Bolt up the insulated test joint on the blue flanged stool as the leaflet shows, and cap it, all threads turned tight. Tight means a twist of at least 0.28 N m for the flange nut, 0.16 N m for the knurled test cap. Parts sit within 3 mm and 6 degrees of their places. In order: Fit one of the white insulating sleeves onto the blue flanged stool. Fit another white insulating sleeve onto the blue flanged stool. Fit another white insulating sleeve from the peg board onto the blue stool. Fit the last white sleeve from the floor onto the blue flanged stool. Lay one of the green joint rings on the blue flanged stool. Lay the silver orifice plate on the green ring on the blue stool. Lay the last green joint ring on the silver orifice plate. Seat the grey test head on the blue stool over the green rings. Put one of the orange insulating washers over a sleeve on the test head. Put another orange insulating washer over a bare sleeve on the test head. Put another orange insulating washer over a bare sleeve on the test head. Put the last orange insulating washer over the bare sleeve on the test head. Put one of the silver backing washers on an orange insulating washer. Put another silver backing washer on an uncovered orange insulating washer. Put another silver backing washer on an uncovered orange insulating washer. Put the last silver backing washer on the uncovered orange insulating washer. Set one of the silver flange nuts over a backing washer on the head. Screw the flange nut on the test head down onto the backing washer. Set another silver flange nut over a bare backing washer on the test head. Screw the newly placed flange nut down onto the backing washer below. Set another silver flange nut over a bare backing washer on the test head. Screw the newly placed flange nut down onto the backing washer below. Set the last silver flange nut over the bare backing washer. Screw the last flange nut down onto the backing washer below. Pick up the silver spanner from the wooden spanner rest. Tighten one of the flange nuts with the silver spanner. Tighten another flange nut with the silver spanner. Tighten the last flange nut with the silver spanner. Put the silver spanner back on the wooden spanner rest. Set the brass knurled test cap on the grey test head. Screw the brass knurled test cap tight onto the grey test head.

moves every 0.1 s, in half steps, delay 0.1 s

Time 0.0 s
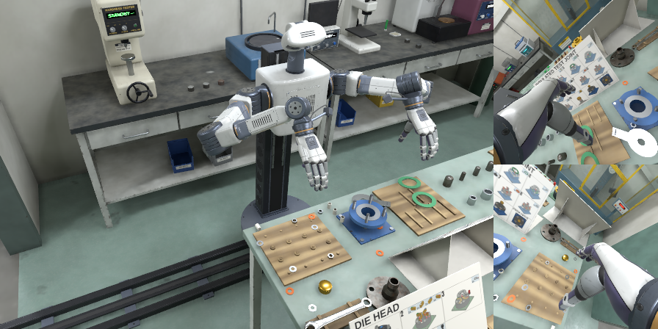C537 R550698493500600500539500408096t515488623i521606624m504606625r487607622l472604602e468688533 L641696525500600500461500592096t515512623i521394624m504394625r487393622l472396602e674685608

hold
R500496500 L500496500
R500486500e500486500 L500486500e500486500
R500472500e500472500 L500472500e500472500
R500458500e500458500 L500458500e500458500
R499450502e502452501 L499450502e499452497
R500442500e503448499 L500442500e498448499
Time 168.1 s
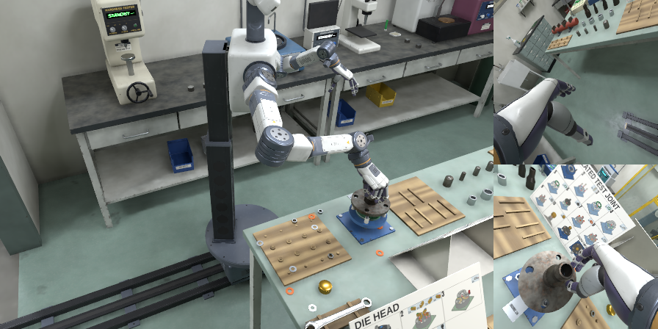C537 R608735505500600500575500434026t515525624i524566625m507567625r490540566l478540559e516665486 L617723683500600500405500530096t515512623i521394624m504394625r487393622l472396602e542715740

Rt500499500i500503500m500503500
Rl501499501
hold
hold
R499500502t500497500i500503500m500503500
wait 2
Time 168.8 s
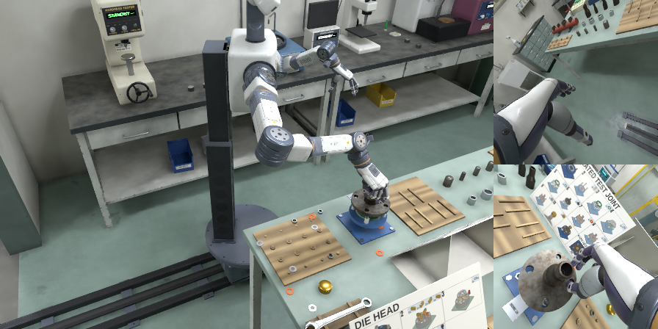C537 R608735506500600500575500434034t515522624i524571625m507572625r490540566l479539560e516665486 L617723683500600500405500530096t515512623i521394624m504394625r487393622l472396602e542715740

hold
Rt500497500i500503500m500503500
R498500499
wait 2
Rt500496500i500503500m500503500
hold
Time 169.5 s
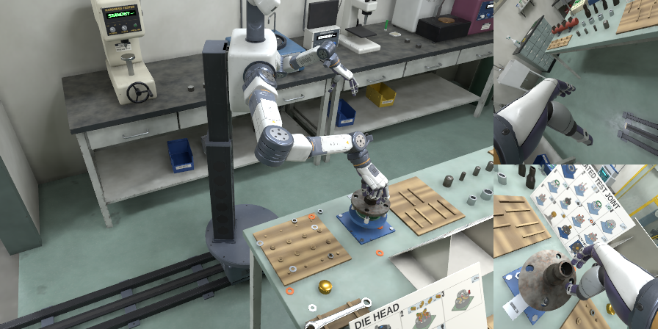C537 R608735506500600500575500434042t515518624i524575625m507576625r490540566l479539560e516665486 L617723683500600500405500530096t515512623i521394624m504394625r487393622l472396602e542715740

hold
R499500502t500499500
hold
hold
hold
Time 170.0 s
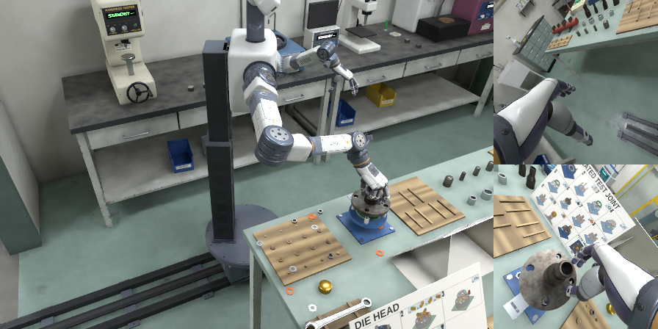C537 R608735506500600500575500434047t515516624i524577625m507578625r490540566l479539560e516665486 L617723683500600500405500530096t515512623i521394624m504394625r487393622l472396602e542715740

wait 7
R504502497
hold
hold
hold
R504500511
R508500520
R512498526
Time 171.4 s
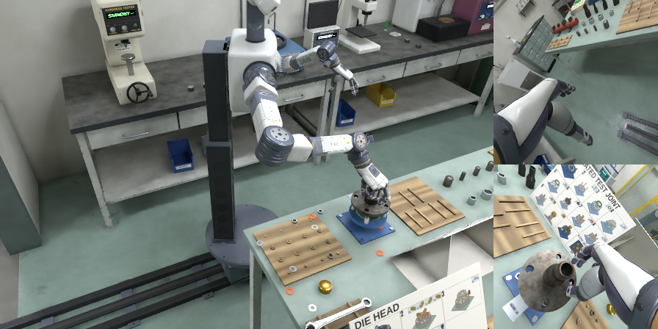C537 R608735507500600500575500434047t515516624i524577625m507578625r490540566l479539560e518666487 L616723683500600500405500530096t515512623i521394624m504394625r487393622l472396602e542715740

R511498523e521506503
R510498525e521504503
R509498522
R506498516
hold
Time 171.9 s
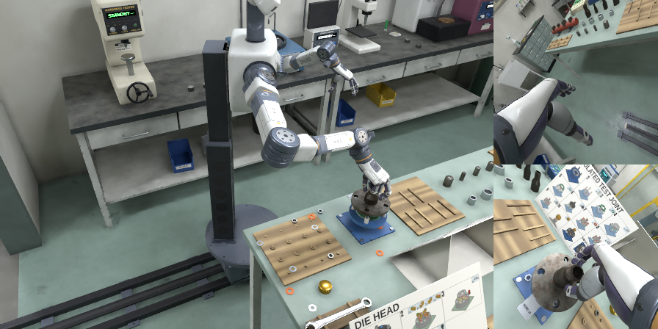C537 R611734512500600500575500434047t515516624i524577625m507578625r490540566l479539560e522667487 L617723683500600500405500530096t515512623i521394624m504394625r487393622l472396602e542715740

R502500501
Rt500505500i500495500m500495500
hold
Rt500505500i500495500m500495500
Rt500504500i500495500m500495500
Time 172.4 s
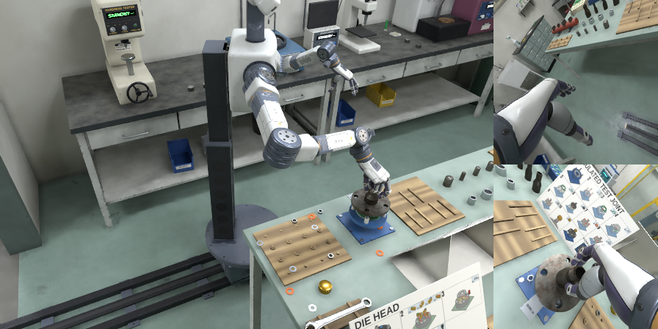C537 R611734513500600500575500434038t515520624i524573625m507573625r490540566l479539560e522667487 L617723683500600500405500530096t515512623i521394624m504394625r487393622l472396602e542715740

Rt500504500i500495500m500495500
Rt500499500i500495500m500495500
Ri500495500m500495500
Ri500495500m500495500
Ri500495500m500499500
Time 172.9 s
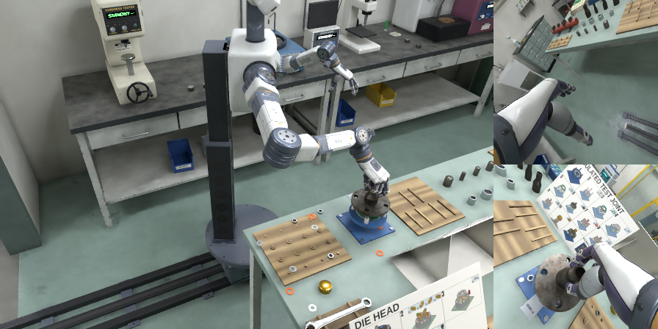C537 R611734513500600500575500434031t515520624i524566625m507566626r490540566l479539560e522667487 L617723683500600500405500530096t515512623i521394624m504394625r487393622l472396602e542715740

Rt500501500i500499500m500499500
Rt501513498i499495498m499494498r500500499l500500499
Rt502524494i498490496m499489495r500500497l500500497
Ri498489496l501500497
Rt502523494i498488496m500488495r500500497
Rr500500497l501501497
Ri498489497
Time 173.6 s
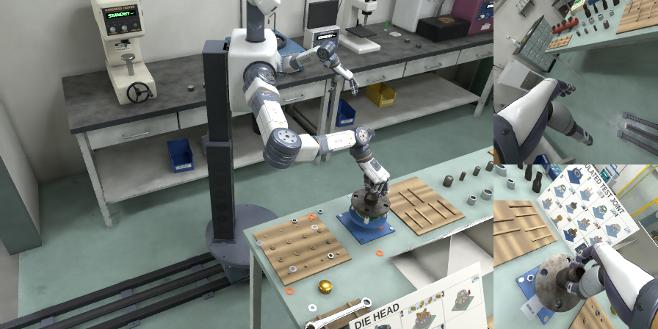C537 R611734513500600500575500434026t515523624i524563625m506565625r490540563l479539557e522667487 L617723683500600500405500530096t515512623i521394624m504394625r487393622l472396602e542715740

Rr500500497l500500498
Rr500500497l500500498
Rt502528491i498486495m499485494l500500498
R500498500t502530490i498485495r500501498l500501498
R500496500t503531489m499484493
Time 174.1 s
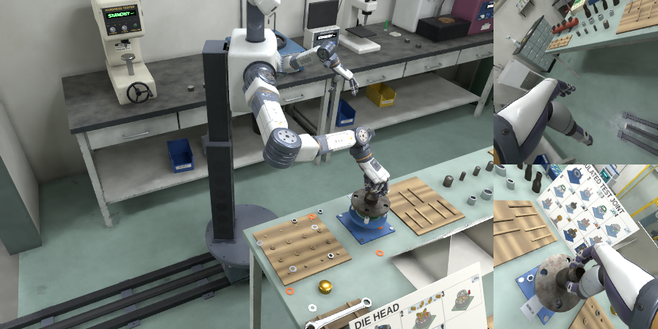C537 R611734513500600500575500434026t515523624i524563625m506565625r490540558l479540552e522667487 L617723683500600500405500530096t515512623i521394624m504394625r487393622l472396602e542715740

R498494499t503531490r500501499l500501499
R498492499t503532489i497484494m499483493r499501499l500501499
R500490500t503536486i497482493m499481491
R500488500t504538485i497481492m500480491r500501499
Rr500502499
hold
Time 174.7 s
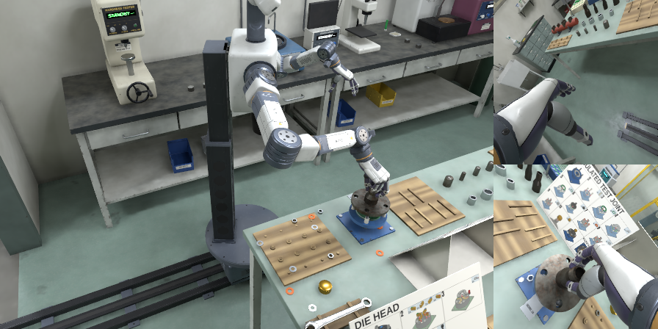C537 R611734513500600500575500434025t515523624i525562625m506564625r490542556l478541551e522667487 L617723683500600500405500530096t515512623i521394624m504394625r487393622l472396602e542715740

hold
R499488502501498498500
R500486500501496498500
R498486499501490498500
R498486499501484498500
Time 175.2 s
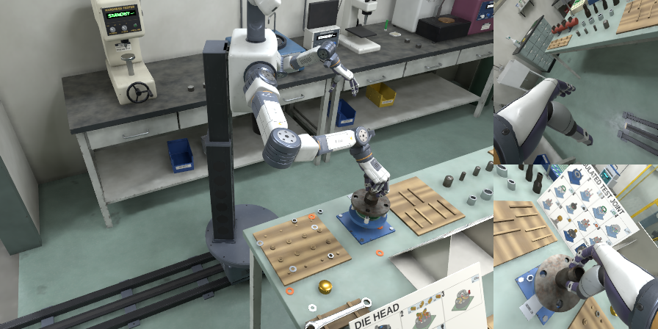C537 R611734512500600500576500435025t515523624i525562625m508564626r490543556l478541551e521667487 L617723683500600500405499530096t515512623i521394624m504394625r487393622l472396602e542715740

R496488498499482497500
R496490498499484497500
R497496501
R498502504
R499504502
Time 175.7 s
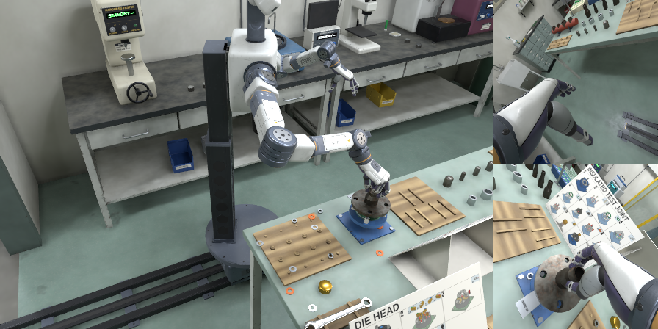C537 R611734512501600500583499444025t515523624i525562625m508564626r490543556l478541551e518665487 L617723683500600500405500530096t515512623i521394624m504394625r487393622l472396602e542715740

R499504502
R499490502
hold
hold
hold
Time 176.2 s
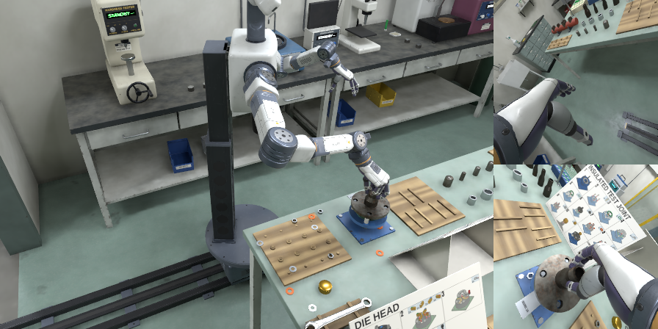C537 R611736512501600500583499444025t515523624i525562625m508564626r490543556l478541551e519666487 L617723683500600500405499530096t515512623i521394624m504394625r487393622l472396602e542715740

hold
hold
R498488504
Rt505538484i496482493m497480489
hold
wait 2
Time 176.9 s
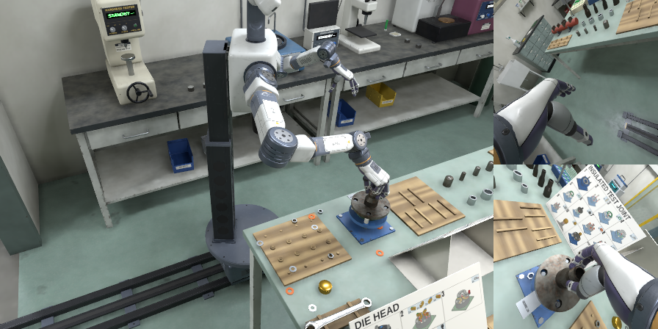C537 R611736512502600500583499444023t516525624i525562625m503564626r490543556l478541551e519666487 L617723683500600500405499530096t515512623i521394624m504394625r487393622l472396602e542715740

R497490501500502500500
R497490501500504500500
R499492502499506502500
R499492502
R499496502500504500500t503536485i496481492m503479489
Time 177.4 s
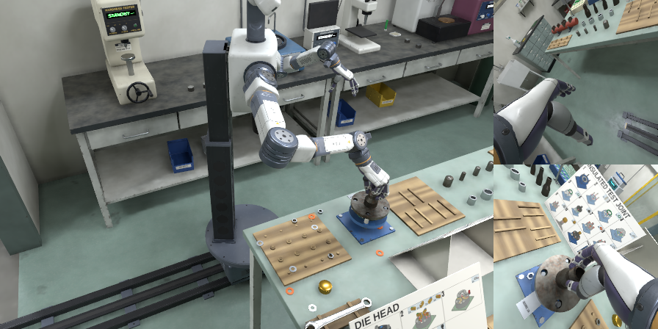C537 R611736512501600500582500442023t516525624i525562625m502564626r490543556l478541551e520666487 L617723683500600500405499530096t515512623i521394624m504394625r487393622l472396602e542715740

R497500501
R496502503498502499500
R496500503t502537485m497480490
R496500503
R498502504
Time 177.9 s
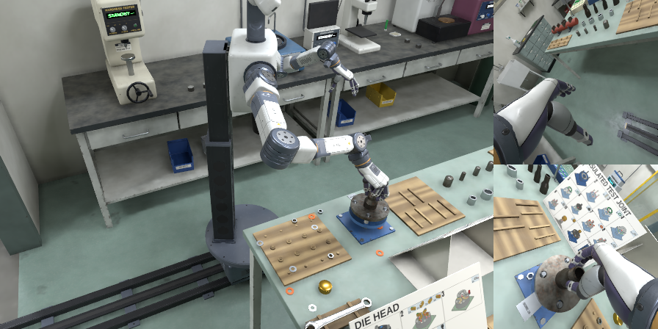C537 R611739512501600499581499441024t514524624i526561625m506565626r490543556l478541551e520667487 L617723683500600500405499530096t515512623i521394624m504394625r487393622l472396602e542715740

R498504504t504537485i495483493m500479489
R498504504
hold
R497494501
hold
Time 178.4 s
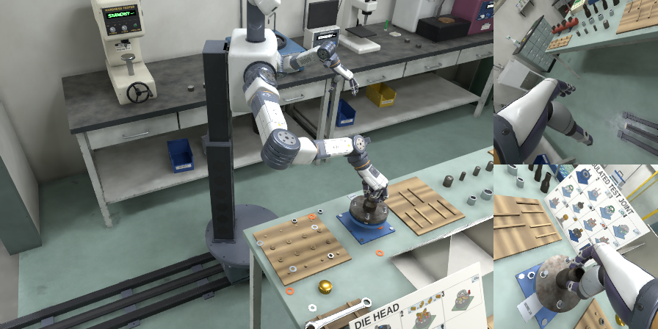C537 R611741512501600499581499441024t514524624i524561625m509565625r490543556l478541551e521668487 L617723683500600500405500530096t515512623i521394624m504394625r487393622l472396602e542715740

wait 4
R497504501t502520495i498491497m498489496
Rt499500500i500499500m500499500
Rt500498500i500502500m500502500
Rt500497500i500504500m501504500
Rt501492499i500511499m500509499r500499502l500499501
Rt501491500i500516500m499513499r500500504l501497503
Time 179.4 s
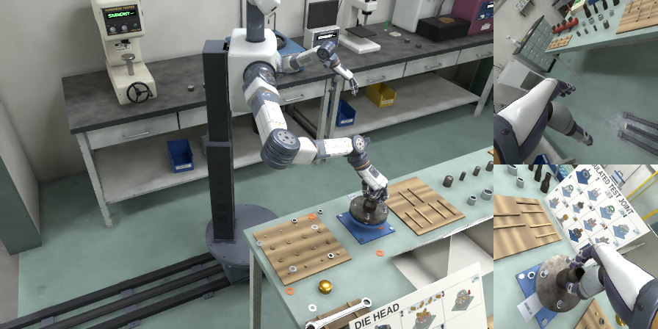C537 R611741512501600499581499441032t514520624i524565625m509569626r490543556l478541551e521668487 L617723683500600500405500530096t515512623i521394624m504394625r487393622l472396602e542715740

Rt501495500i500512500m498508500r500499503l501498505
Rt501500500i500505500m498503500r500498506l500499503
Rl500500502
Ri500499500m499499500r500501503l500500502
Rr500500502
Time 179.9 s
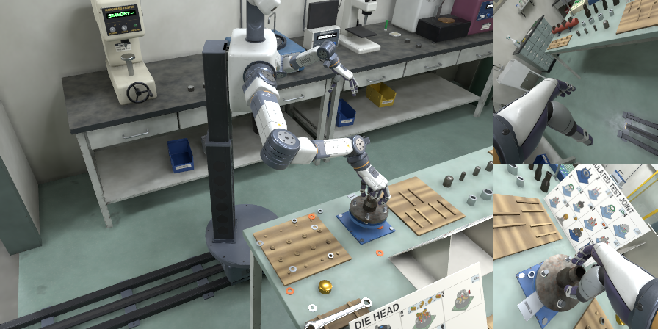C537 R611741512501600499581499441049t515515624i524578625m507579625r490540563l478539556e521668487 L617723683500600500405500530096t515512623i521394624m504394625r487393622l472396602e542715740

R500498500r500500502l501500502
R500484500
R500460500l500500502
R500444500
R500440500r500499501
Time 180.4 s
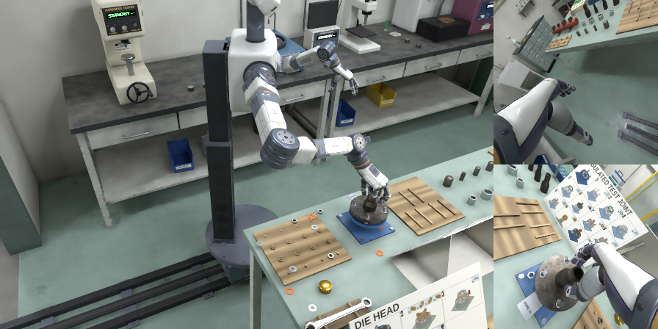C537 R611737512501600499581499441048t515515624i524578625m506578625r490541566l479539559e519666487 L617723683500600500405500530096t515512623i521394624m504394625r487393622l472396602e542715740

R500454500
R500474500
hold
hold
hold
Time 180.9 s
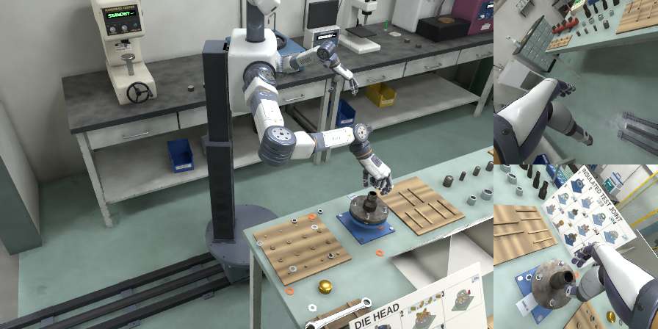C537 R611729512501600499581499441048t515515624i524578625m506578625r490540566l478539559e518665487 L617723683500600500405500530096t515512623i521394624m504394625r487393622l472396602e542715740

Rt500500501i500501501m500499500
Rt500494502i498508502m499491497
Rt500484501i495518501m499474480
Rt500477499i493522499m500468460
Rt500480498i494518497m500480461
Rm501494474
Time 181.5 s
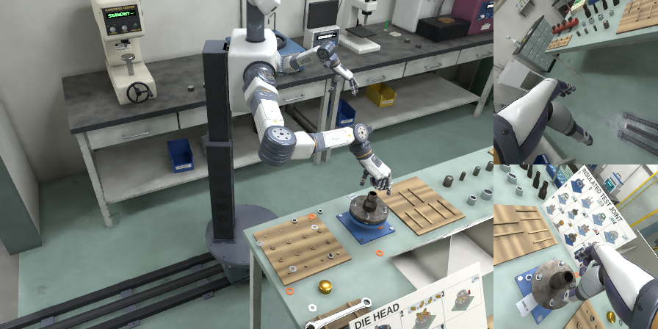C537 R611729512501600499581499441066t515492624i517602625m505545587r490540566l478539559e518665487 L617723683500600500405500530096t515512623i521394624m504394625r487393622l472396602e542715740

Rt500496499i498504499m501499489
Rm500499494
Rt500499500m500499497
R490500502500496500500t500505502i500498501r500500499
R469500505500490500500t500511503i500492502m500500498r500501498l501500499
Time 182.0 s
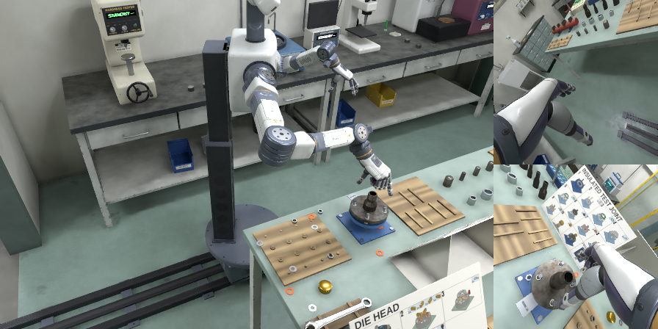C537 R611729512501600499581499442069t515489623i515604624m506543575r490540566l478539559e518665486 L617723683500600500405500530096t515512623i521394624m504394625r487393622l472396602e542715740

R450500507500486500500t500504501i500496501m500500499r500501500l501500500
R443498508502484501500t500507501i500494501
R443498508502484501500t500515501i500486502m500500498r500500498l500501498
R444500506502484501500t500501500i500498500m500500501r500499500l500500501
R444502506500484500500t500507501i500491501m500500499r500500499l500500499
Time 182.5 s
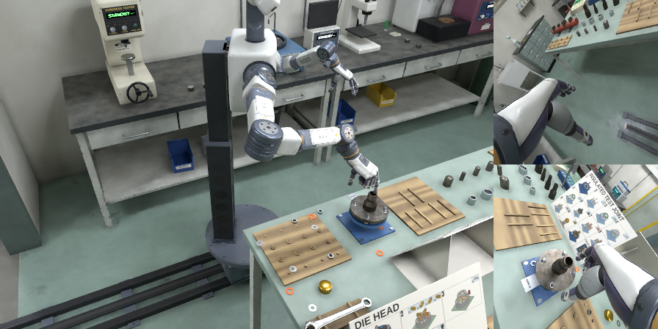C537 R598729514501600500588499453047t515505626i515590627m506544573r490540565l479539558e505657486 L616723683500600500405500530096t515512623i521394624m504394625r487393622l472396602e542715740

R444500506500484500500t500495498i500504498m500500502r500500501l500500501
R443500508500484500500i500502498m500500501e447468508
R445498509502484501500t500496498i500503498l500500501e448468511
R445500509502484501500t500502499i500497496e447470512
R444502506501484503500t500505497i500494494
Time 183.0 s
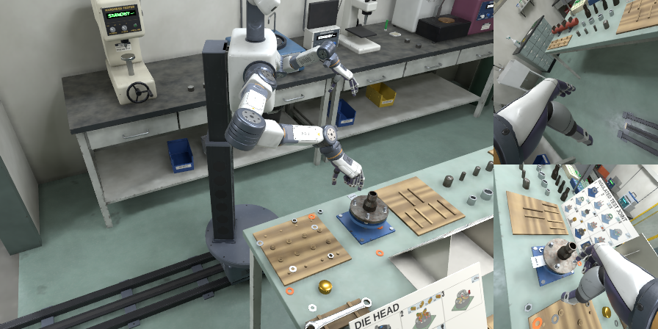C537 R584729516501600500594499465051t515501624i515590624m506543574r490540566l479539559e492649488 L616723683500600500405500530096t515512623i521394624m504394625r487393622l472396602e542715740

R448506506500484500500t500506494i500494492
R453514506500484500500t500505493i500496493
R460526505500484500500t500503494i500496493
R467538504500484500500t500507495i500497500
R472546502502484501500t500513497i501490498m500500498r500500498l500500498
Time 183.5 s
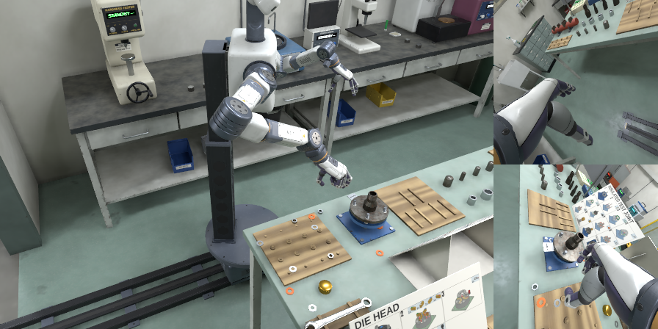C537 R573734518501600500598499478037t516510616i515581614m506543574r490540566l479539559e485643491 L616723683500600500405500530096t515512623i521394624m504394625r487393622l472396602e542715740

R474550503502484501500t500502496i500498495m501500500r500500501l501500500
R476550504500484500500t500500494i500500493m500500501r500500501
R476550504500484500500t500498493i500502495m500500501l500500501
R477550502500484500500t500502495i500499498
R476550504500484500500t500501500
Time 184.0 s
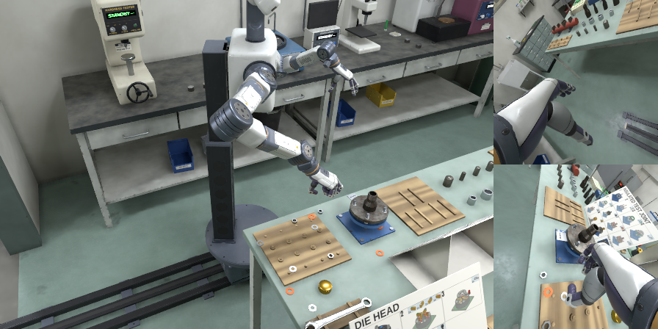C537 R567746518500600501600500491030t515516607i516577607m506543574r490540566l479539559e486645490 L616723683500600500405500530096t515512623i521394624m504394625r487393622l472396602e542715740

R474552503500484500500t501507499i501492498m500500498r500500498l500500499
R474552503499484502500t501502499i500497500m500501500r499500500l501500500
R476552504499484502500t501502499i500498501m500500501
R476550504500484500500t500502499i500498500m500499500r500500501
R480540504500488500500t500508498i501492497m500500497r500500497l500500498
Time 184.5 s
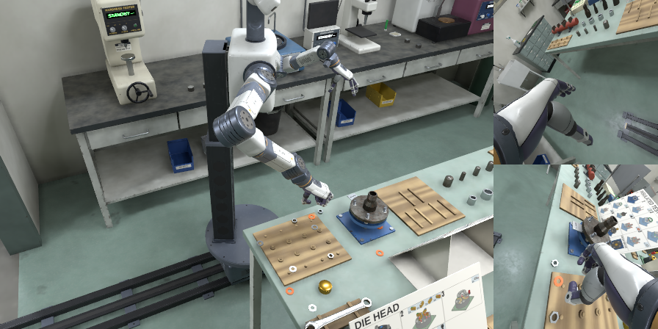C537 R561758519500600500600500505023t516520606i517572607m506544574r490540566l479539559e488650489 L617723683500600500405500530096t515512623i521394624m504394625r487393622l472396602e542715740

R488522501t500501500i500498500m500500499r501500500l499500500
R496506500500498500500i499503502m500500501r500500501l500500501
Ri499505502
hold
hold
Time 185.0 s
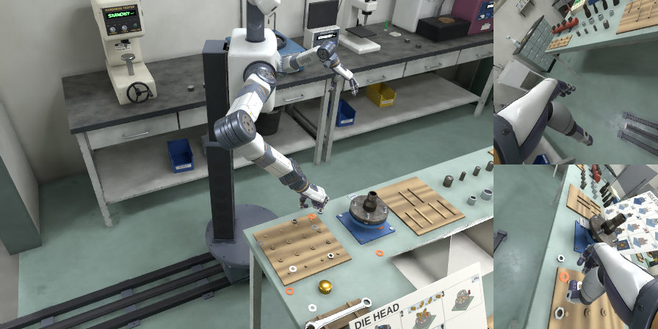C537 R559761520500600500600500508022t516522606i517573608m506543574r490540566l479539560e488652489 L617723683500600500405500530096t515512623i521394624m504394625r487393622l472396602e542715740

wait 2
R504506497504500506500
R507514495506500512500
R509530495510498516500
R509542495510498516500
R504548500
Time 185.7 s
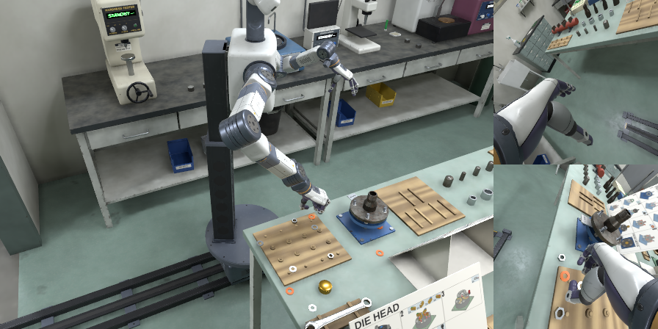C537 R560765519492600505599507509022t516521606i517573608m506543574r490540566l479539560e495653487 L617723683500600500405500530096t515512623i521394624m504394625r487393622l472396602e542715740

R499546502
R495538502500500500500
R495528502
R497516501
hold
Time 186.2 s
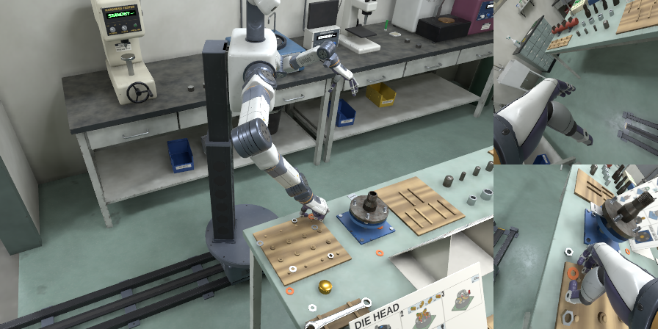C537 R560774519489599507599510510022t516521606i517573608m506543574r490540566l479539560e500658486 L616723683500600500405500530096t515512623i521394624m504394625r487393622l472396602e542715740

hold
Rt501505500i501495500
hold
hold
Rt500502500i500496501
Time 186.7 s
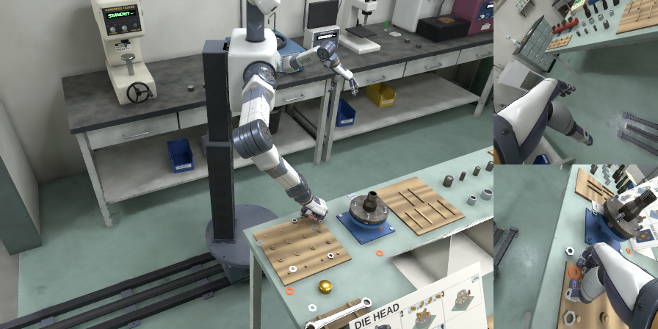C537 R560775519489599507599510510015t517526606i518568607m506543574r490540566l479539560e500658486 L617723683500600500405500530096t515512623i521394624m504394625r487393622l472396602e542715740

Ri500496501
Rt500502500i500495500
Rt500503500i500495500
Rt500504500i500495500
Ri500495500
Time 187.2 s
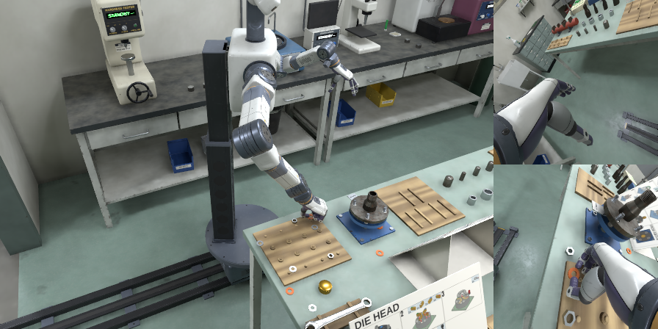C537 R560775519489599507599510510009t517529607i518562608m506543574r490540566l479539560e500658486 L617723683500600500405500530096t515512623i521394624m504394625r487393622l472396602e542715740

Rt500503500i500495500
Rt501503500i501495500
Rt501503500i501495500
Rt500503500i501495500
Rt499504500i500496500
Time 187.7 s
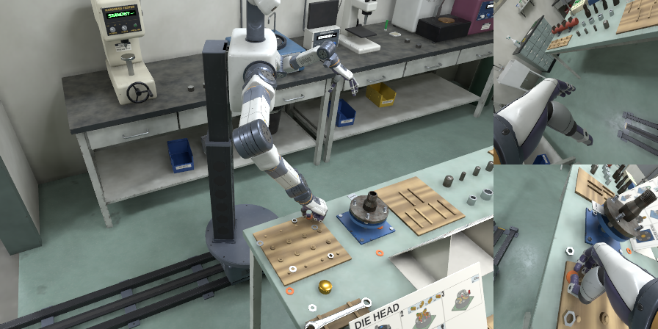C537 R560775519489599507599510510000t518534607i519554608m506543574r490540566l479539560e500658486 L617723683500600500405500530096t515512623i521394624m504394625r487393622l472396602e542715740

Rt500504500
Rt500501498i500498498
Rt500503497i501495496m500500498r500500498l500500498
Rt501505496i502493495m500500497r500500497l501500497
Rm500500497r500500497
Rt500507497m500500497r500500497l501501497
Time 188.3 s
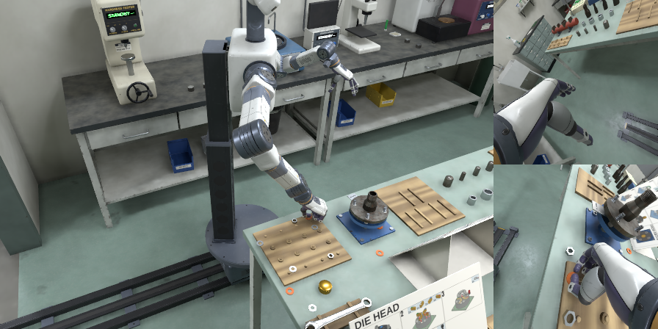C537 R560775519489599507599510510000t519535606i520552608m506543572r490540564l479539558e500658486 L617723683500600500405500530096t515512623i521394624m504394625r487393622l472396602e542715740

Rm500500497r500500497
Ri500494497m500500497r500500497l500500498
Rm500500497r500500497l500500498
hold
Rt500503498i500497498r500500499
